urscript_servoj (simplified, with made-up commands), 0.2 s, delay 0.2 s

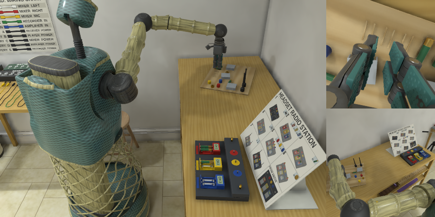R joints 113 -20 -72 93 68 -80 16, 743 -504 83, -2 0 -100, 99 11 -2, 20. Torso joints 513. Base. Camera -880 -1000 901, 71 41 -57, 47 -88 -5
servoj([1.9707, -0.3488, -1.2599, 1.6235, 1.1820, -1.4011, 0.2812])
rq_move(209)
set_torso([0.513])
set_base([0.000, 0.000, 0.0000])

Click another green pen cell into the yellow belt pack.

servoj([1.9141, -0.3204, -1.2392, 1.4431, 1.2104, -1.4079, 0.4271])
